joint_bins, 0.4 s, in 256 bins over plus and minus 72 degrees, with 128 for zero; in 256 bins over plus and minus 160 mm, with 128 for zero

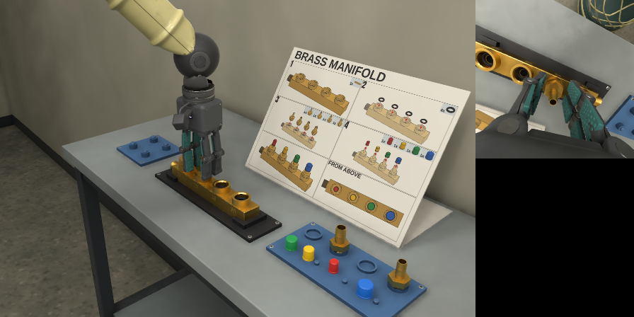R joints 151 -11 -16 113 26 -43 146, 675 -287 71, 2 0 -100, -9 100 0, 42. Torso joints 527. Camera 125 -1006 537, 60 66 -45, 74 -67 0

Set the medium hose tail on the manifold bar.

128 128 128 128 128 128 128 95 128
